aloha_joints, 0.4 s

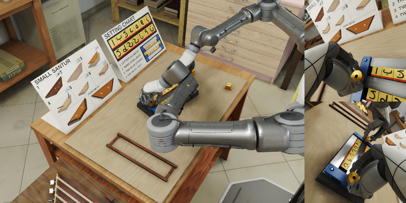R joints 81 57 -84 107 102 -40 -19, 627 -96 903, 0 0 -100, 19 98 0, 24, tips 15 30 134, 26 69 136, 7 70 135, -11 46 60. L joints 71 44 -77 110 43 -95 110, 676 131 899, 1 0 -100, -88 -48 0, 23, tips 15 -30 134, 26 -70 135, 7 -70 135, -11 -47 60. Torso joints 676. Base. Camera 116 920 1843, 41 -59 -70, -82 -57 0
[1.240, 0.770, -1.347, 1.926, 0.750, -1.657, 1.923, 0.23, 0.015, -0.030, 0.134, 0.026, -0.070, 0.135, 0.007, -0.070, 0.135, -0.011, -0.047, 0.060, 1.412, 0.990, -1.472, 1.867, 1.776, -0.704, -0.337, 0.23, 0.015, 0.030, 0.134, 0.026, 0.069, 0.136, 0.007, 0.070, 0.135, -0.011, 0.046, 0.060, 0.676, 0.000, 0.000, 0.000]

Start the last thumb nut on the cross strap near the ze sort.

[1.239, 0.770, -1.349, 1.925, 0.750, -1.656, 1.922, 0.08, 0.014, -0.052, 0.127, 0.024, -0.058, 0.132, 0.007, -0.061, 0.132, -0.011, -0.047, 0.060, 1.404, 0.987, -1.475, 1.866, 1.767, -0.698, -0.337, 0.09, 0.016, 0.051, 0.127, 0.024, 0.057, 0.132, 0.006, 0.062, 0.132, -0.011, 0.046, 0.060, 0.676, 0.000, 0.000, 0.000]
